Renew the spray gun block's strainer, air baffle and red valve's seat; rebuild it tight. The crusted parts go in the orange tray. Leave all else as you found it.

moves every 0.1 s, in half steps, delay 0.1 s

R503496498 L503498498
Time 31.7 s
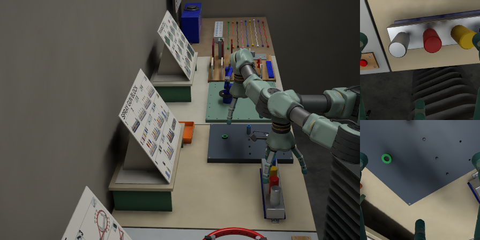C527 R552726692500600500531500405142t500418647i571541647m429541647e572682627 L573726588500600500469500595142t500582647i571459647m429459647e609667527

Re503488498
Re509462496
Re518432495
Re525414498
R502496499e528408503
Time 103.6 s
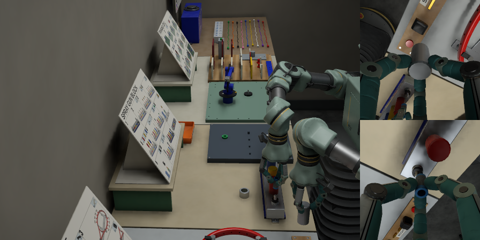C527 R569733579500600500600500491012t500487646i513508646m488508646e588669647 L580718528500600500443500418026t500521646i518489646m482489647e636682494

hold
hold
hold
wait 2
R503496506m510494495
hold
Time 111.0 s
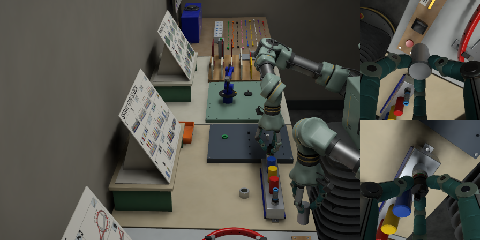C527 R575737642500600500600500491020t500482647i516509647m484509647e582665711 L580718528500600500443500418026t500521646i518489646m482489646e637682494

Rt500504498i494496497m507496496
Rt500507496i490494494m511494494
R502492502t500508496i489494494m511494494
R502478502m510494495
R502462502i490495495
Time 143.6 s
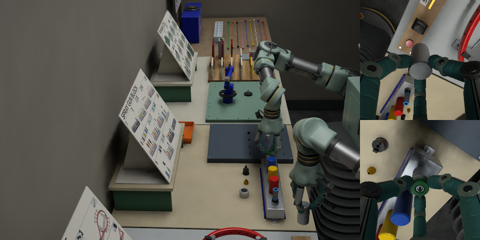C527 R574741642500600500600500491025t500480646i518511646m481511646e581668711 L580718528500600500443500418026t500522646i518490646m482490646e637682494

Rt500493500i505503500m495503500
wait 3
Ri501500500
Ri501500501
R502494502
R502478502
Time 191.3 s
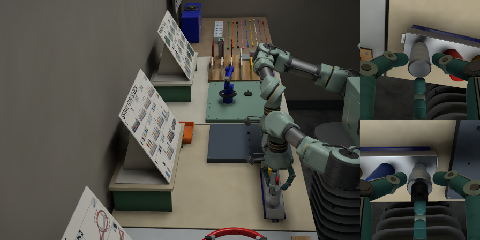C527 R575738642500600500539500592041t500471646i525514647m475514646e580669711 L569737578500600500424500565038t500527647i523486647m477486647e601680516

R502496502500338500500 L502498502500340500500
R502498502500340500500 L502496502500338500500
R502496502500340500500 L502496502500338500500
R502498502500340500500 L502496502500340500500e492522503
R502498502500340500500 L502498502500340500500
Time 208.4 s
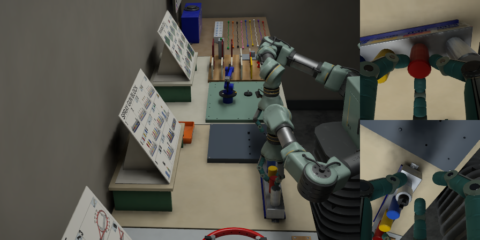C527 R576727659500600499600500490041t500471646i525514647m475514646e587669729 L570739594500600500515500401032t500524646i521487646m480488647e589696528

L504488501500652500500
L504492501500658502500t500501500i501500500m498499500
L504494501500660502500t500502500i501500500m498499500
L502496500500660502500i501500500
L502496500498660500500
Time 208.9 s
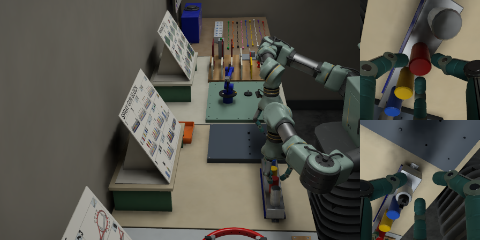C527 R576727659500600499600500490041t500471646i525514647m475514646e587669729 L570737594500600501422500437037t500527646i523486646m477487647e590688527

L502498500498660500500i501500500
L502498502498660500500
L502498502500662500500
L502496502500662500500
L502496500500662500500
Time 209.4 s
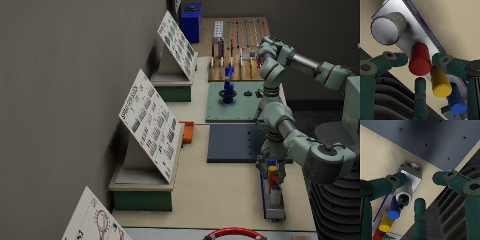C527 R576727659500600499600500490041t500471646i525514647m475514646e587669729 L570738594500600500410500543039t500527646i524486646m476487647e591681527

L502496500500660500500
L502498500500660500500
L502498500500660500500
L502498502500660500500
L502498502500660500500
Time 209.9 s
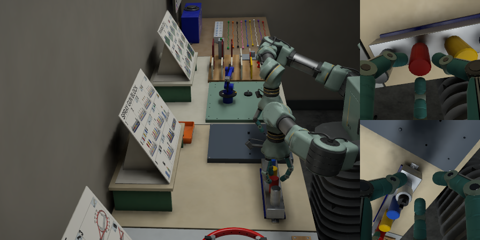C527 R576727659500600499600500490041t500471646i525514647m475514646e587669729 L570738594500600500499500600039t500527646i524486646m476487647e593675528

L502500502500660500500
L502502500500662500500
L502504500500662500500
L502506500500652500500
L502504500500610500500
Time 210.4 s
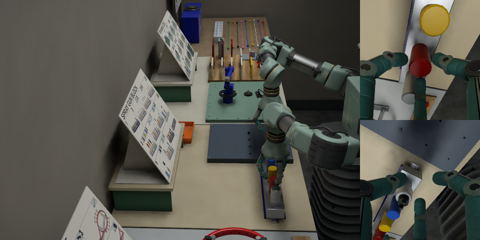C527 R576727659500600499600500490041t500471646i525514647m475514646e587669729 L570738594500600500590500544039t500527646i524486646m476487647e594671528

L504502499500562500500
hold
hold
hold
hold
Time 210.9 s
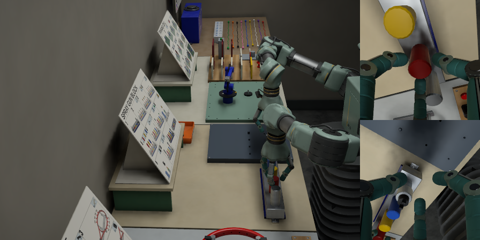C527 R576727659500600499600500490041t500471646i525514647m475514646e587669729 L570739594500600500600500508039t500527646i524486646m476487647e594671528

Lt500495500i496502500m505502500
hold
Lt500495500i496502500m505502500
Lt500495500i496502500m505503500
Lt500498499i497502499m504502498
Lt500492496i490506495m511507494
L500498502t500486493i482511490m518511489
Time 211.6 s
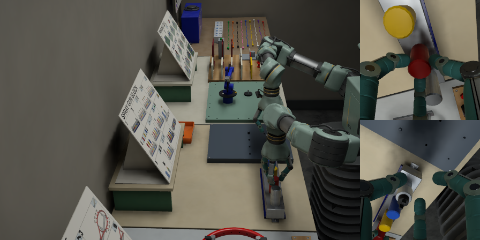C527 R576727659500600499600500490041t500471646i525514647m475514646e587669729 L570739594500600500600500508029t500522646i520488646m481489647e594671528

Lt500484493i480512489m520512489
L502496502500474500500i481511490
L502496502500426502500m520510489
L502496502500380502500
L502496502500352502500t500487494i484508492m516510492
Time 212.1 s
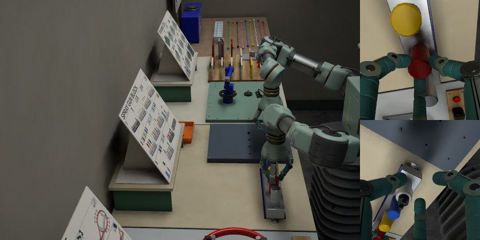C527 R576727659500600500600500490041t500471646i525514647m475514646e587669729 L570739594500600500593500538027t500521646i519490646m482489646e593672528

L502496502502344500500t500489495i486507493m513509493
L500496502502340500500t500488495i483508492m515511492
L502496502502340500500t500486493i481509490m517512490
L500496502500338500500t500485493m518512490
L502496502500338500500
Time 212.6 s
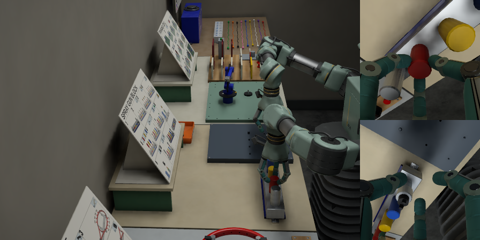C527 R576727659500600500600500490041t500471646i525514647m475514646e587669729 L570739594500600501508499600027t500521646i519489646m482489646e593677527

L502496500500338500500i481510490
L502496500500340500500
L502496500500340500500
L502496500500340500500
L502496500500338500500
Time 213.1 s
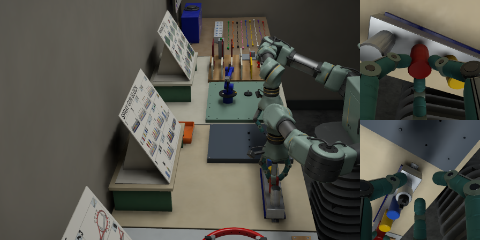C527 R576727659500600499600500490041t500471646i525514647m475514646e587669729 L570739594500600500414500551027t500521646i519489646m482489646e591682527

L502496500500338500500
L502496500500338500500
L502496500500340500500i480509489m518513489e491540505
L502496502502340500500
L502496502502340500500
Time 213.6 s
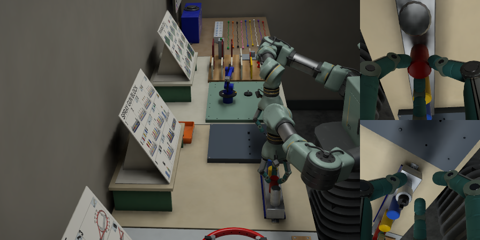C527 R576727659500600499600500490041t500471646i525514647m475514646e587669729 L570739594500600500417500445027t500521646i519489646m482489646e590689527

L502496502500338500500
L502496502500338500500
L502496502500338500500
L502496502500366500500
L502496502500414500500
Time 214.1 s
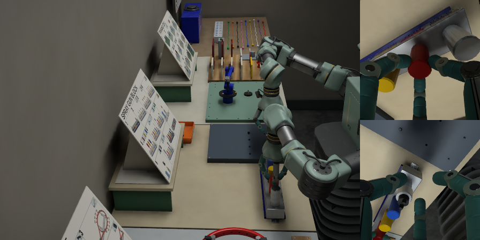C527 R576727659500600500600500490041t500471646i525514647m475514646e587669729 L570739594500600500512500401027t500521646i519489646m482489646e589697529

hold
Lt500490496i486505494m512510494
hold
hold
Lt500492497i490504496m509507496
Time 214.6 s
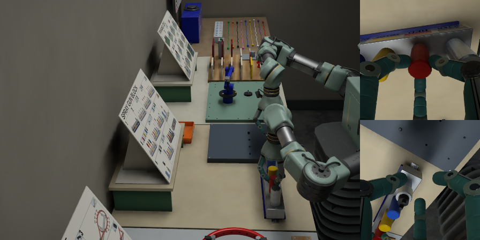C527 R576727659500600500600500490041t500471646i525514647m475514646e587669729 L570739594500600500529500404028t500522646i519489646m481490646e588698529

L502496502500502500500t500497499i497502499m504502499
Lt500501500i501500500m500499500
L502496502500512500500t500502500i502499500m499499500
L502494500500550500500t500503500i502498500m497498500
L502492500500596500500m498499499
L502490500500634500500
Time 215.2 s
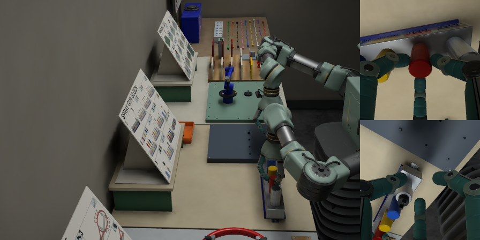C527 R576727659500600499600500490041t500471646i525514647m475514646e587669729 L570738594500600500515500401034t500525647i521487646m479488647e589696529

L502488500500652500500t500501500i501499500m498499500
L502490500500658500500t500501500i501500500
L502494500500660500500t500501500i501500500
L504496499500660500500i501500500
L504498501500660500500m499499500
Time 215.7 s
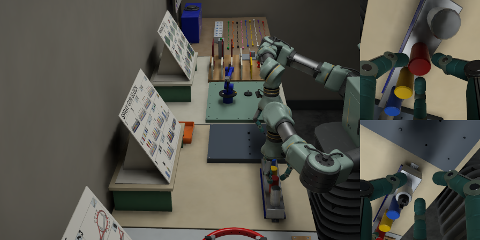C527 R576727659500600499600500490041t500471646i525514647m475514646e587669729 L570737594500600500422500438037t500527647i523487646m477487646e590687527

L504496501500660500500
L502498502500660502500
L502498500500660502500
L502498500500660502500
L502496500500660500500
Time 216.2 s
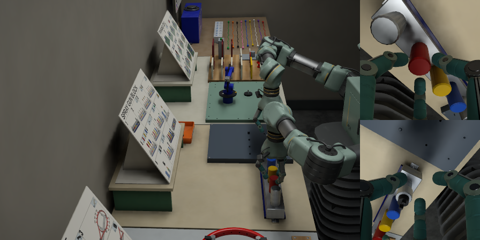C527 R576727659500600499600500490041t500471646i525514647m475514646e587669729 L570737594500600500410500543038t500527647i523487646m476486646e592681527

L502496500498660500500
L502496502498662500500
L502498502500662500500
L502498502500662500500
L502498500500660500500
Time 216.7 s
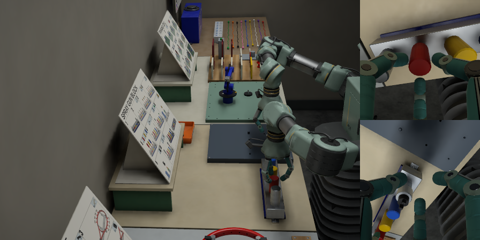C527 R576727659500600499600500490041t500471646i525514647m475514646e587669729 L570737594500600500499500600039t500527647i523487646m476486646e593675528

L502500500500660500500
L502502500500660500500
L502506500500660500500
L502506500500652500500
L502504500500612500500
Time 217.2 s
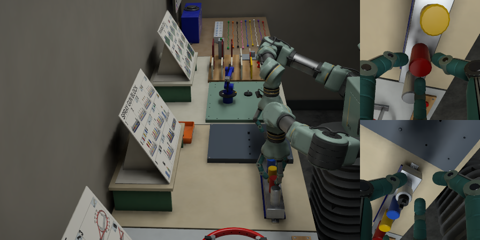C527 R576727659500600499600500490041t500471646i525514647m475514646e587669729 L570738594500600500589500545039t500527647i523487646m476486646e594672528

hold
hold
L502498502
hold
hold
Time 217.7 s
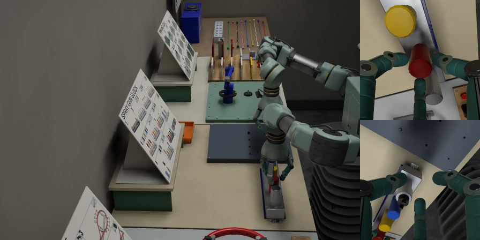C527 R576727659500600499600500490041t500471646i525514647m475514646e587669729 L570739594500600500600500508039t500527647i523487646m476486646e594671528

Lt500495500i496502500m504502500
hold
Lt500495500i496502500m504502500
Lt500499500i496502500m504502500
Li496502500m504503500
Lt500495498i496502498m504502498
Lt500489495i489506494m511506494
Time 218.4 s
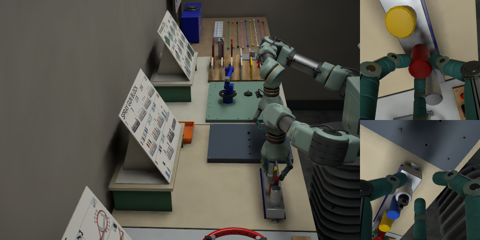C527 R576727659500600499600500490041t500471646i525514647m475514646e587669729 L570739594500600500600500509029t500523647i519489647m480489647e594671528

Lt500483493i482510490m518510490
L502496500500474502500t500482492i481511489m519512489
L502496500500426502500
L502496500500380500500t500484493
L502496500500352500500
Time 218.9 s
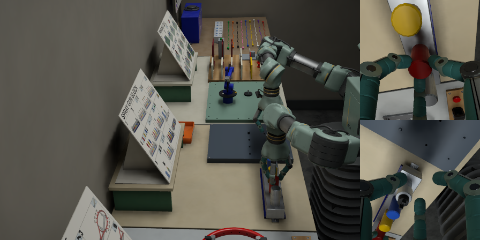C527 R576727659500600499600500490041t500471646i525514647m475514646e587669729 L570739594500600500593500538026t500521646i518489646m482489646e594672528

L502496500500342500500
L502496500500340500500
L502496500500340500500
L502496500500340500500
L502496502500340500500
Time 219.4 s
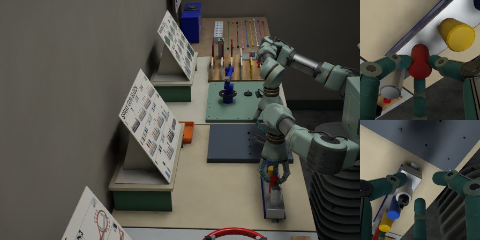C527 R576727659500600499600500490041t500471646i525514647m475514646e587669729 L570739594500600500508500600026t500521646i518490646m482489646e592677527

L502496502500338500500
L502496502500338500500
L502496502500338500500
L502496502500340500500
L502496502500340500500
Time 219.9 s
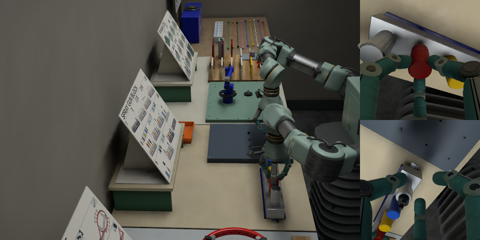C527 R576727659500600500600500490041t500471646i525514647m475514646e587669729 L570739594500600500414500550026t500521646i518489646m482489646e591682527

L502496502500340500500
L502496502500338500500e490540503
L502496502500338500500
L502496502500338500500
L502496502500340500500
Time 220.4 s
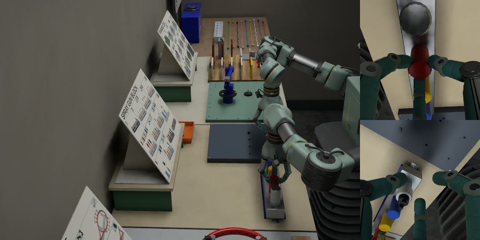C527 R576727659500600500600500490041t500471646i525514647m475514646e587669729 L570739594500600500417500444026t500521646i518489646m482488646e590689527

L502496502500340500500
L502496502500340500500
L502496502500340500500
L502496502500366500500
L500496502500412500500
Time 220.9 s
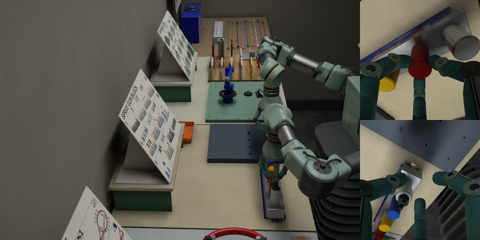C527 R576727659500600500600500490041t500471646i525514647m475514646e587669729 L570738594500600500511500401026t500521646i518490646m482489646e589697529

hold
hold
Lm517513490
hold
Lt500488495i485508493m513510493
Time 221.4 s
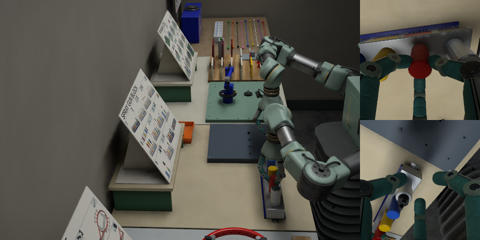C527 R576727659500600500600500490041t500471646i525514647m475514646e587669729 L570738594500600500530500404026t500521646i518490646m482489646e588698529

Lt500496498i495503498m505503498
L502496500500504500500t500501500i501500500m500499500
Lt500502500i502499500m498499500
L502496500500512500500t500502500i502498500m497498500
L502494500500550500500t500503500i502498500m497498500
L502492500500596500500m498499500
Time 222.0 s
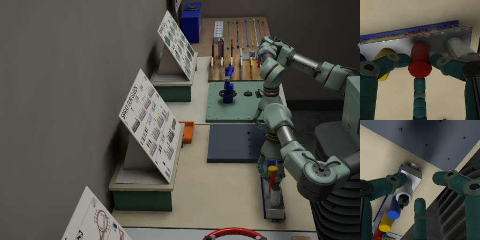C527 R576727659500600499600500490041t500471646i525514647m475514646e587669729 L570738594500600500522500402034t500525647i521488646m479487646e588697529

L504490501500634500500t500502500i502499500
L504490501500652502500m499500500
L504492501500658502500t500501500
L502494500500660500500
L502496500498660500500m499500500
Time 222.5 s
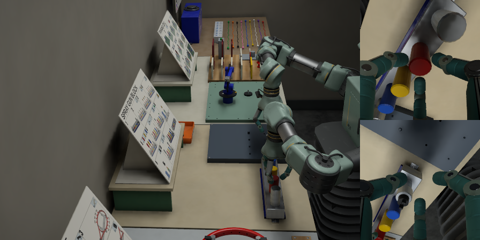C527 R576727659500600499600500490041t500471646i525514647m475514646e587669729 L570737594500600500430500429038t500527647i523487646m477487646e590689528

L502496500498660500500i501500500
L502496500500660500500
L502496500500662500500
L502498500500662500500
L502498502500662500500
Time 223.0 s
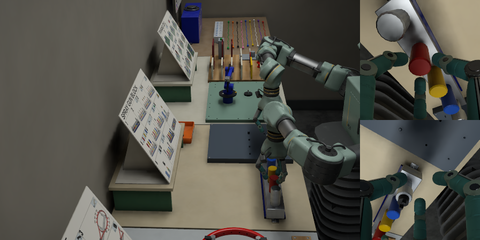C527 R576727659500600499600500490041t500471646i525514647m475514646e587669729 L570737594500600500405500532039t500527647i524487646m476487646e591682527

L502498502500660500500
L502498502500660500500
L502496500500660500500
L502496500500660502500
L502496500500660502500
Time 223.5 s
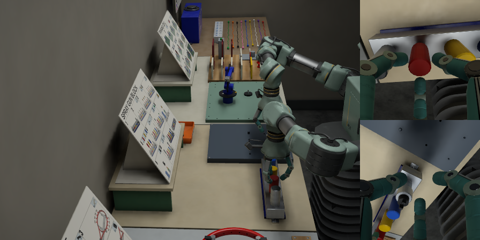C527 R576727659500600499600500490041t500471646i525514647m475514646e587669729 L570737594500600500488500599039t500527647i524487646m476487646e593676527

L504498499500660500500
L504502499500660500500
L502504502500662500500
L502506502500662500500
L502506502498654500500
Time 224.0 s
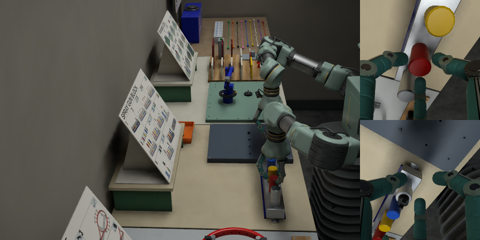C527 R576727659500600499600500490041t500471646i525514647m475514646e587669729 L570738594500600500584500554039t500527647i524487646m476487646e594672528

L502502500500610500500
L502500500500562500500
hold
hold
hold
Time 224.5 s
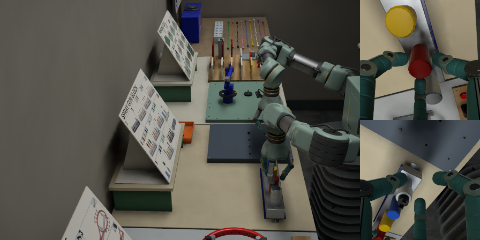C527 R576727659500600499600500490041t500471646i525514647m475514646e587669729 L570738594500600500600500508039t500527647i524487646m476487646e594670528

hold
Lt500495500i496502500m504502500
hold
Lt500494500i496502500
Lt500494500i496502500m504502500
Lt500500499i496502500m504502500
Lt500496498i496502498m503502498
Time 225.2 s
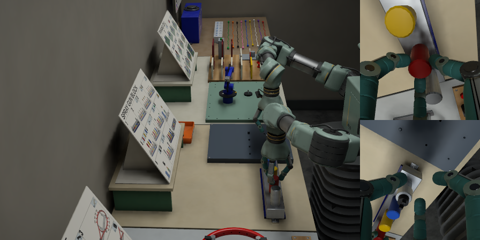C527 R576727659500600499600500490041t500471646i525514647m475514646e587669729 L570738594500600500600500508030t500523647i520489647m480489647e594670528

Lt500490495i489507494m511506494
Lt500483493i482510490m518510490
L502498502500474502500t500482492i481511489m519511489
L502496502500426502500m519511490
L502496500500380500500
L502496500500352500500
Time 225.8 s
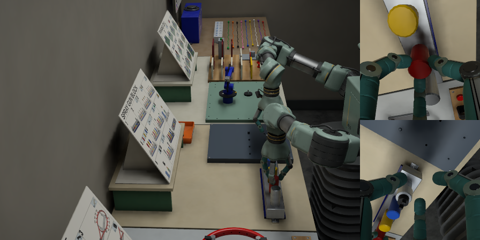C527 R576727659500600500600500490041t500471646i525514647m475514646e587669729 L570738594500600500596500529026t500521646i519490646m482489646e594672528

L502496500500342500500
L502496502500340500500
L502496500500340500500
L502496500500340500500
L502496500500340500500
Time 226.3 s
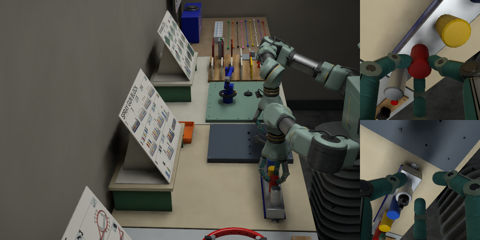C527 R576727659500600499600500490041t500471646i525514647m475514646e587669729 L570738594500600500519500598026t500521646i519490646m482489646e593676527

L502496500500338500500
L502496500500338500500i480510490m517513490
L502496500500338500500
L502496500500340500500
L502494502500340500500
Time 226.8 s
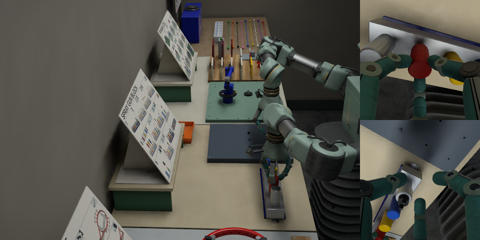C527 R576727659500600499600500490041t500471646i525514647m475514646e587669729 L570738594500600500420500560026t500521646i518489646m482489646e591682527

L502494502500340500500e490538503
L502496502500338500500
L502496502500338500500
L502494502500338500500
L502494502500340500500
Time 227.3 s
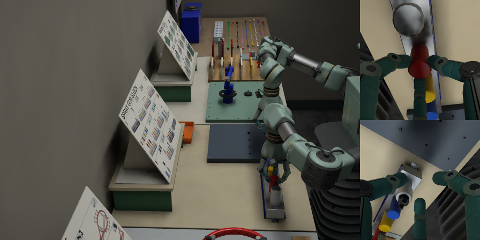C527 R576727659500600500600500490041t500471646i525514647m475514646e587669729 L570738594500600500411500454026t500521646i518489646m482489646e590689527

L502494502500340500500
L502494502500340500500
L502494502500338500500
L502496502500366500500
L502498500500414500500
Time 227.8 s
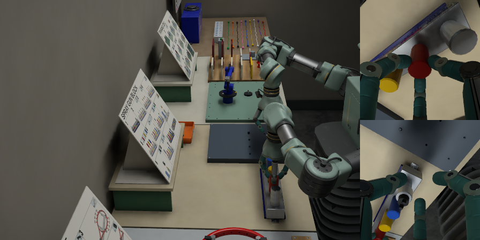C527 R576727659500600499600500490041t500471646i525514647m475514646e587669729 L570738594500600500502500400026t500521646i518489646m481489646e588696529

L502500500500460500500
Lt500484493i481512489
hold
hold
L502476502
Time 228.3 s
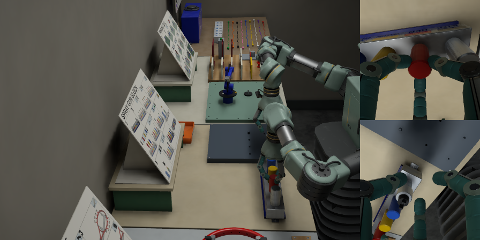C527 R576727659500600499600500490041t500471646i525514647m475514646e587669729 L570738594500600500529500404026t500521646i518489646m481489646e588697529

L502456502
L502436502
L504428501
L498426500500506500500
L492432503500514500500
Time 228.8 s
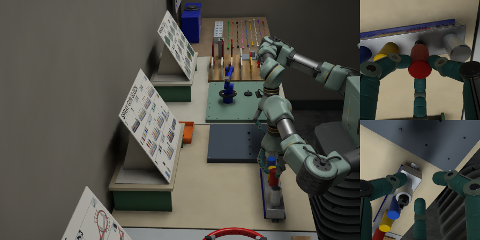C527 R576727659500600499600500490041t500471646i525514647m475514646e587669729 L570729594500600500529500404026t500521646i518490646m481489646e588690530

L474456505500524500500
L459484509500534500500
L441522512500550500500
L433550513500564502500
L431572513500576502500
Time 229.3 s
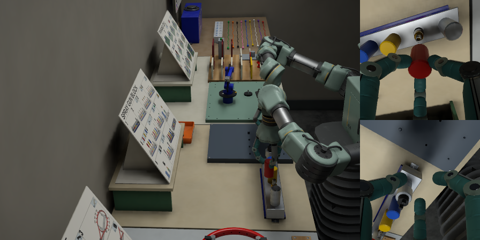C527 R576727659500600499600500490041t500471646i525514647m475514646e587669729 L563724596500600500507500400026t500521646i518490646m481489646e587685533

L435584513500582502500
L443592512500580502500
L451594511498574502500
L465588507498558502500
L478576505500542502500
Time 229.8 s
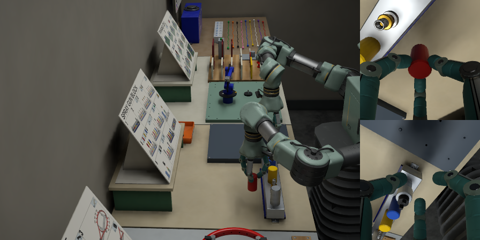C527 R576727659500600500600500490041t500471646i525514647m475514646e587669729 L550742598500600500455500411026t500521646i518490646m481490646e584692537

L490556501500524502500
L498540500
hold
hold
hold
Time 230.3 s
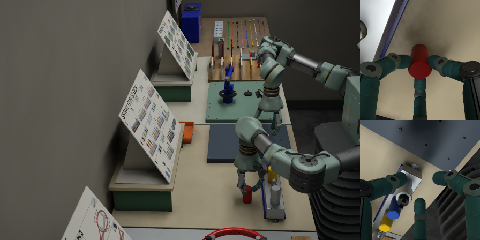C527 R576727659500600499600500490041t500471646i525514647m475514646e587669729 L548752598499600500442500418026t500521646i518490646m481490646e583697537

hold
Lt500492497i490506496m509506496
Lt500499500i499500500m501500500
Lt500501500i501499500m499499500
Lt500503500i502499500m498499500
Lt500504500i503499500m497499500
Li503499500m497499500
Lt500503500i502499500
